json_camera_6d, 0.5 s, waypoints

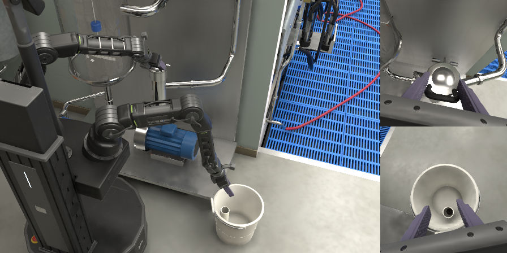R 192 305 1936, 41 61 68, 17 68 -71, 58. L -154 -276 1786, 23 12 97, 94 25 -25, 63. Camera 1947, 1 -72 -69
{"right": {"position": [0.192, 0.305, 1.936], "rotation": [0.895, -0.409, -0.178, 0.170, 0.682, -0.711], "gripper": 0.058}, "left": {"position": [-0.154, -0.276, 1.786], "rotation": [0.269, -0.962, 0.052, 0.936, 0.248, -0.250], "gripper": 0.063}}

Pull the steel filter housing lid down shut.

{"right": {"position": [0.192, 0.304, 1.936], "rotation": [0.895, -0.409, -0.179, 0.170, 0.682, -0.711], "gripper": 0.058}, "left": {"position": [-0.154, -0.276, 1.785], "rotation": [0.270, -0.961, 0.057, 0.936, 0.249, -0.249], "gripper": 0.054}}
